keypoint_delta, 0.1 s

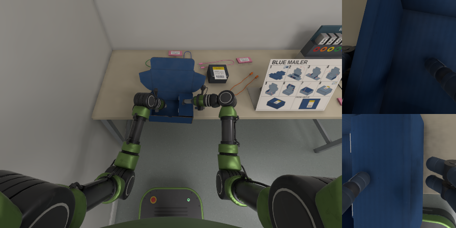R 113 700 499, -32 85 43, 94 34 3, 65, tips 0 -43 146, 12 39 147, -12 39 146. L -101 748 521, -23 85 47, 97 21 10, 60, tips 0 39 145, 12 -38 146, -12 -39 147. Base. Head 0 58. Camera 1577, 0 85 53, 100 0 0

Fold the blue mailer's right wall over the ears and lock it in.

R486507500518506516531494510t500498500i500497500m500497500 L501509500507503499489497498t500510501i500500500m500502500 B500500500
